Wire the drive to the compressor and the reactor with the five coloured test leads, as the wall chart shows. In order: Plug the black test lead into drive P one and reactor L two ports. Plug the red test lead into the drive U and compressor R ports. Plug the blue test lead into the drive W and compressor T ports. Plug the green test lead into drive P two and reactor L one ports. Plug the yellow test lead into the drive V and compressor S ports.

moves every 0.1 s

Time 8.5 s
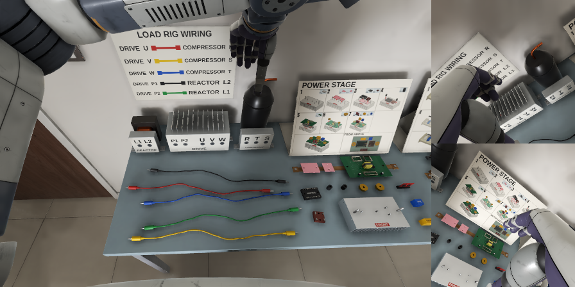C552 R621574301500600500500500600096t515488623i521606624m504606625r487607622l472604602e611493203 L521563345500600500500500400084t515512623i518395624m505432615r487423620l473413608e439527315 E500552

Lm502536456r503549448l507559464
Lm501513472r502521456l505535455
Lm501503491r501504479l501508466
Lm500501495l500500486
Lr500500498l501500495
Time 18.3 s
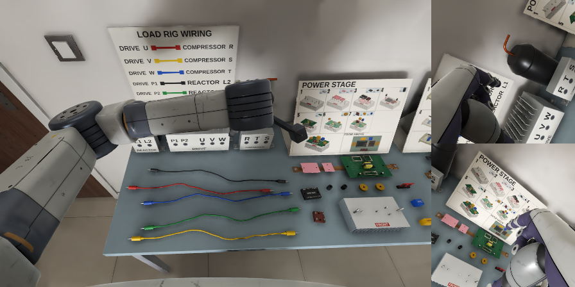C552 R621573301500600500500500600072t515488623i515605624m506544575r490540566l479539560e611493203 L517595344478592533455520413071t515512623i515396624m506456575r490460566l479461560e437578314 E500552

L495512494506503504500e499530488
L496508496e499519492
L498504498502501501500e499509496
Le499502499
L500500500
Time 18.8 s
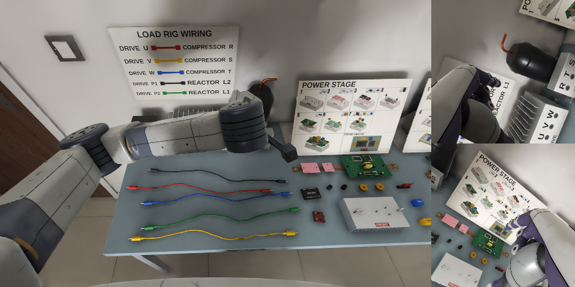C552 R621573301500600500500500600072t515488623i515605624m506544575r490540566l479539560e611493203 L516599343476589539452524416071t515512623i515396624m506456575r490460566l479461560e437587311 E500552

hold
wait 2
R499501502501499500500
R498503508503497500500
R495507516506493499500
R493510526510490499500e520514512
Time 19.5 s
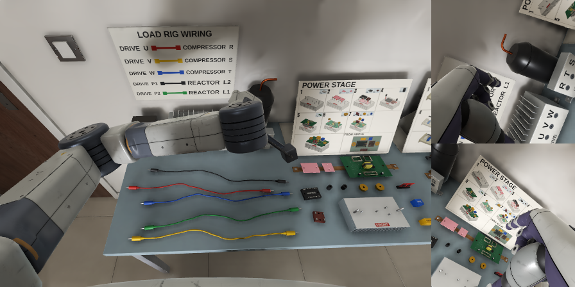C552 R620574303500600503497497600072t515488623i515605624m506544575r490540566l479539560e613495204 L516599343476589539452524416071t515512623i515396624m506456575r490460566l479461560e437587311 E500552

R490513534515487499500e526520516
R487515541518486498500
R483515545521486497500
R480515548523487496500
R479514548525489496500
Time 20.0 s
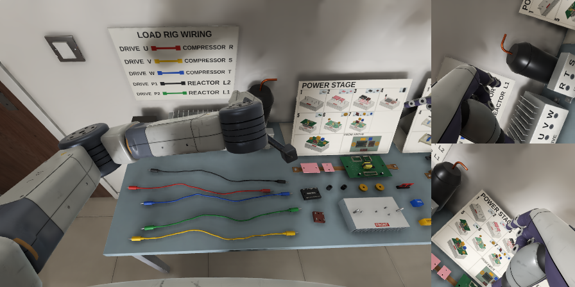C552 R613581325500594534473468591072t515488623i515605624m506544575r490540566l479539560e628509214 L516599343476589539452524416071t515512623i515396624m506456575r490460566l479461560e436587311 E500552

R480513545525493495500e528546529
R480513542525496495500
R482512537522499494500
R483510532520501495500e516547526
R486509526517503495500e511544524
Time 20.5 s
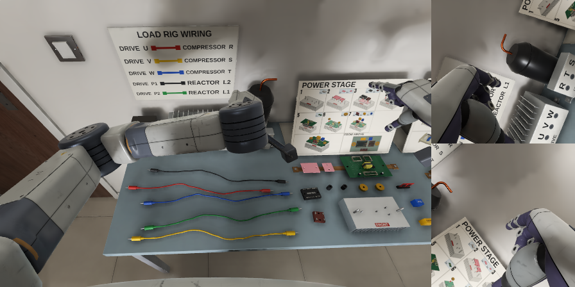C552 R604586345504577564463441572072t515488623i515605624m506544575r490540566l479539560e639531228 L516599343475589539452524416071t515512623i515396624m506456575r490460566l479461560e436587311 E500552

R489508520513504496500e508539518
R493506514509504497500
R495504509506504498500
R497503505504502499500
hold
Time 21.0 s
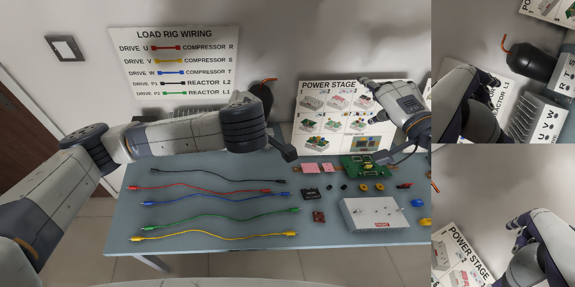C552 R600589353512564576464431563072t515488623i515605624m506544575r490540566l479539560e642544234 L516599343476589539452524416071t515512623i515396624m506456575r490460566l479461560e436587311 E500552

hold
hold
R500501500t500501501i500498501 L499501500t500499500i500501500
R498504499499502499500t500512502i500483502 L496504500500499501500t500488501i500512501
R495510499497504498500t500512501 L491510501500498502500t500488501i500512501
R489520497495506496500t500514501i500487500 L482519502499496504500t500485501i500509500
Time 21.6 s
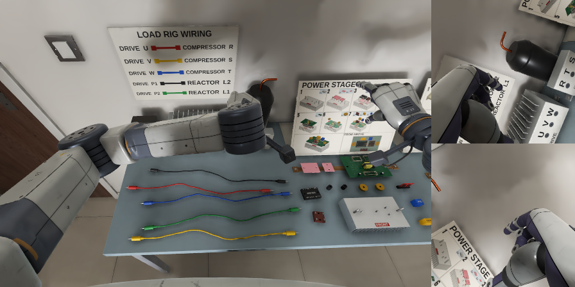C552 R600590353513563576465431563063t515492624i515596626m506544575r490540566l479539560e642546235 L515600343475589539452523415061t515506624i515404626m506456575r490460566l479461560e435588310 E500552

R484528496493509494500t500508500i500491499 L473526503499494506500t500487500i500509499
R481533495492510493500i500489500 L468529503500493507500t500487500i500510500
R480533494491511493500t500502498i500487500 L466529503500493507500t500487500i500511500
R479533493491511493500t500508499i500488500 L465528503500493507500t500488500i500512500
R478532493491511493500t500511500i500488500 L464526504500493507500t500490500i500511500
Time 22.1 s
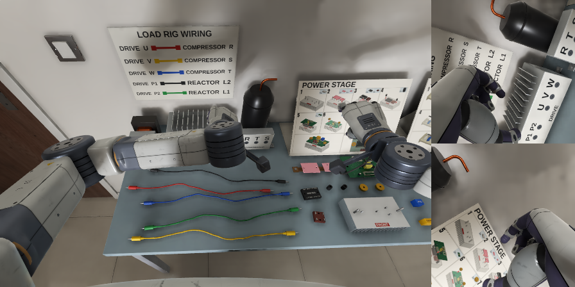C552 R592606350533570563470444578039t515506624i515575625m506544575r490540566l479539560e640564243 L499613344461585534460518410030t515484624i515421626m506456575r490460566l479461560e426592306 E500552

R478532493491510493500t500511500i500495500 L463526504500493507500t500491500i500512500e477504491
R478531494491510493500t500511500i500495500 L463525504500493507500t500492500i500505500e477502491
R477532493491511492500t500510500i500496500 L462525504500492507500t500498500i500506500e478502490
R477531494491511492500t500510500 L463524504500493507500t500497500
R477531493491511493500t500503499i500495499m500500499 L463524504500493507500t500498499i500505499
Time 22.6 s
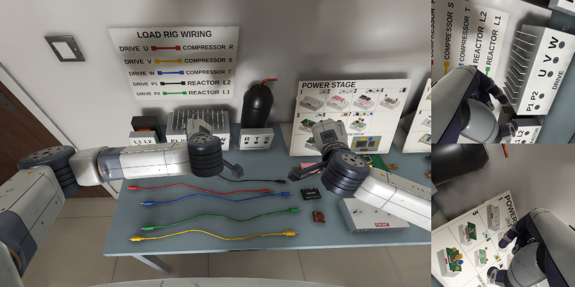C552 R583620346549574546478459588020t515521624i515567626m506543575r490540566l479539560e630588255 L482625346448580529468514406016t515475624i516432626m506456575r490460566l479461560e415594301 E500552

R477531493491511493500t501516496i502482495m500500497r500501498l500500498e468540525 L463524504500493507500t501487497i501513496m500500497r500500498l500500498
R477531493491511493500t500503499i500496499m500500499r500501500l500500499 L462525504500492507500t500496499i500505499m500500499r500500499l500500499
R478531494492511493500t501515497i502488496m500500498r500501498l500500498 L462525504500493507500t500491498i501510498m500500498r500500498l500500498
R479532494492511493500t499496502i498511503m500500502r500500501l500500501 L464526504500493507500t499505502i499493502m500500502r500500501l500500501e485502490
R479533494491510493500 L464527504500493507500e487501491
